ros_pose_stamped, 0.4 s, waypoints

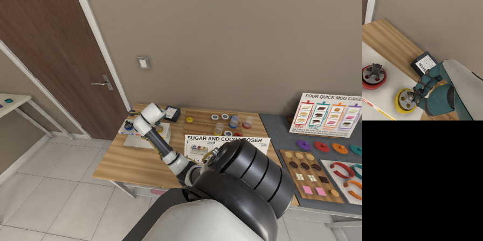R 474 -339 217, 9 -1 -100, 64 -76 7, 6, tips 14 37 124, 23 60 126, 6 56 125, -10 43 56, -22 42 51. Base. Head -49 47. Camera 44 -64 757, 45 -51 -73, -75 -66 0
pose: {position: {x: 0.4740, y: -0.3386, z: 0.2173}, orientation: {x: 0.938, y: 0.344, z: 0.038, w: 0.022}}
gripper: {position: 0.0056}
thumb: {thumb_x: 0.0141, thumb_y: 0.0370, thumb_z: 0.1238}
index: {index_x: 0.0231, index_y: 0.0596, index_z: 0.1255}
middle: {middle_x: 0.0058, middle_y: 0.0556, middle_z: 0.1247}
ring: {ring_x: -0.0103, ring_y: 0.0427, ring_z: 0.0556}
little: {little_x: -0.0221, little_y: 0.0421, little_z: 0.0510}
base: {forward: 0.0000, left: 0.0000, turn_left: 0.000}
head: {pan: -0.854, tilt: 0.818}

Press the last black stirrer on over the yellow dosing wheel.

pose: {position: {x: 0.4763, y: -0.3389, z: 0.2069}, orientation: {x: 0.938, y: 0.344, z: 0.038, w: 0.022}}
gripper: {position: 0.0000}
thumb: {thumb_x: 0.0146, thumb_y: 0.0470, thumb_z: 0.1207}
index: {index_x: 0.0218, index_y: 0.0520, index_z: 0.1231}
middle: {middle_x: 0.0056, middle_y: 0.0518, middle_z: 0.1230}
ring: {ring_x: -0.0106, ring_y: 0.0421, ring_z: 0.0557}
little: {little_x: -0.0216, little_y: 0.0422, little_z: 0.0512}
